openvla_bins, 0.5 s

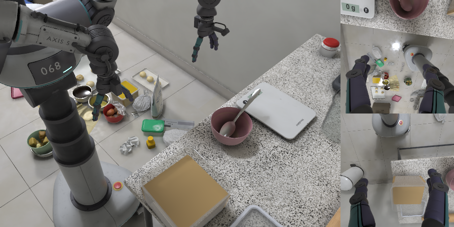R -136 -16 706, 0 67 74, 73 -51 46, 83, tips 0 -50 96, 8 49 97, -8 49 97. L 99 -178 864, 2 73 68, -69 50 -52, 79, tips 0 45 98, 8 -45 98, -8 -45 98. Camera 1512, 0 -67 -74

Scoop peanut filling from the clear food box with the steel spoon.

128 128 128 128 128 128 255 128 128 128 128 128 128 128 128 128 145 139 141 71 116 92 211 128 121 128 128 135 128 128 135 128
